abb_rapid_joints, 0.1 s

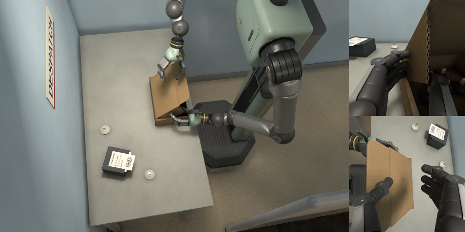R joints 46 36 -58 126 -72 -31 149, 424 12 1074, 23 55 -80, 96 2 28, 56, tips 0 -37 145, 23 36 147, 0 36 147, -23 37 146. L joints -18 28 -49 89 42 21 114, 422 133 891, 96 -26 -6, -27 -96 0, 0, tips 0 12 144, 23 -3 146, 0 -4 144, -23 -4 146. Torso joints 906. Base. Camera 614 762 2304, -13 -40 -91, -98 16 7
T_ROB_R: MoveAbsJ [46.1,36.4,-58.0,126.3,-72.1,-30.6,149.4], vmax, fine, tool0;
T_ROB_R: g_MoveTo 55.6;
T_ROB_R: Set_thumb [0.0,-37.3,145.2];
T_ROB_R: Set_index [23.0,36.5,146.9];
T_ROB_R: Set_middle [0.0,36.0,146.6];
T_ROB_R: Set_ring [-23.0,36.6,146.4];
T_ROB_L: MoveAbsJ [-18.1,27.6,-49.2,89.4,42.0,20.5,113.9], vmax, fine, tool0;
T_ROB_L: g_MoveTo 0.0;
T_ROB_L: Set_thumb [0.0,12.3,143.9];
T_ROB_L: Set_index [23.0,-3.2,145.7];
T_ROB_L: Set_middle [0.0,-3.6,144.4];
T_ROB_L: Set_ring [-23.0,-4.0,145.8];
Set_torso [906.0];
Set_base [0.0,0.0,0.0];

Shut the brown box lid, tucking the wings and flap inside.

T_ROB_R: MoveAbsJ [46.0,36.4,-58.1,126.3,-72.1,-30.6,149.3], vmax, fine, tool0;
T_ROB_R: g_MoveTo 55.8;
T_ROB_R: Set_thumb [0.0,-37.6,145.2];
T_ROB_R: Set_middle [0.0,35.8,146.5];
T_ROB_R: Set_ring [-23.0,36.3,146.3];
T_ROB_L: MoveAbsJ [-18.0,27.5,-49.3,89.1,41.7,20.2,113.9], vmax, fine, tool0;
T_ROB_L: Set_thumb [0.0,-7.1,134.3];
T_ROB_L: Set_index [23.0,7.8,140.6];
T_ROB_L: Set_middle [0.0,4.3,140.5];
T_ROB_L: Set_ring [-23.0,7.4,140.3];
